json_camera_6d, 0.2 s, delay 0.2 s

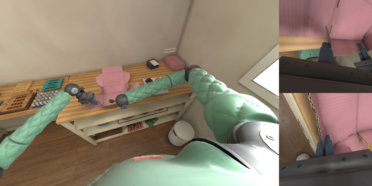R -141 88 819, -12 19 97, -20 -97 16, 3. L -360 86 772, 41 52 75, 88 -44 -18, 0. Base. Head -15 49. Camera 712, 0 -65 -76
{"right": {"position": [-0.141, 0.088, 0.819], "rotation": [-0.973, 0.171, -0.154, -0.195, -0.967, 0.162], "gripper": 0.003}, "left": {"position": [-0.360, 0.086, 0.772], "rotation": [-0.239, -0.737, 0.633, 0.881, -0.438, -0.177], "gripper": 0.000}, "base": [0.000, 0.000, 0.000], "head": [-0.260, 0.855]}

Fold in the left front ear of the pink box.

{"right": {"position": [-0.140, 0.091, 0.821], "rotation": [-0.971, 0.174, -0.161, -0.201, -0.965, 0.169], "gripper": 0.000}, "left": {"position": [-0.308, 0.074, 0.786], "rotation": [-0.240, -0.738, 0.631, 0.882, -0.438, -0.176], "gripper": 0.000}, "base": [0.000, 0.000, 0.000], "head": [-0.258, 0.855]}
